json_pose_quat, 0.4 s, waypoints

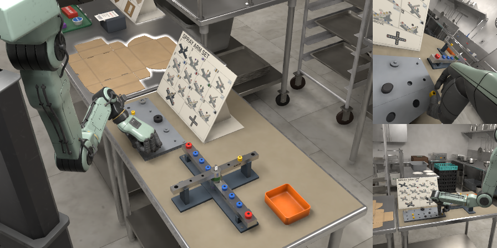R 479 18 24, 1 -7 -100, 10 -99 7, 9, tips 23 37 129, 24 76 130, 8 53 89, -13 48 80. Base. Camera -636 -864 1265, 66 42 -62, 50 -86 -4
{"arm": {"position": [0.479, 0.018, 0.024], "rotation": [0.034, 0.998, 0.051, 0.002], "gripper": 0.009, "thumb": [0.023, 0.037, 0.129], "index": [0.024, 0.076, 0.130], "middle": [0.008, 0.053, 0.089], "ring": [-0.013, 0.048, 0.080]}, "base": [0.000, 0.000, 0.000]}

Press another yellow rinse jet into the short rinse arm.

{"arm": {"position": [0.479, 0.018, 0.014], "rotation": [0.034, 0.998, 0.051, 0.003], "gripper": 0.002, "thumb": [0.023, 0.041, 0.129], "index": [0.024, 0.071, 0.130], "ring": [-0.013, 0.048, 0.079]}}
